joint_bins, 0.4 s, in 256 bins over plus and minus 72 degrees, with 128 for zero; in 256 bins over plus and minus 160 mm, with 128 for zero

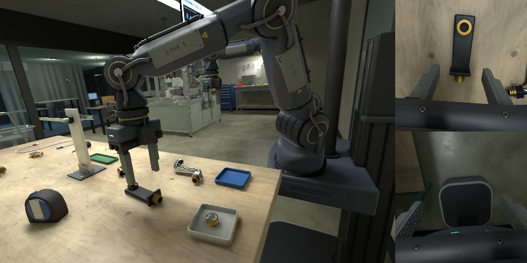R joints -33 34 7 76 -19 84 43, 445 12 163, 0 0 -100, 0 -100 0, 110. L joints 47 18 8 78 -19 72 -41, 371 558 74, -1 0 -100, -9 -100 0, 60. Torso joints 420. Camera 46 824 267, 51 -82 -26, -86 -51 -8

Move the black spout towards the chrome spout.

128 128 128 128 128 128 128 255 127 130 128 127 127 127 129 139 128
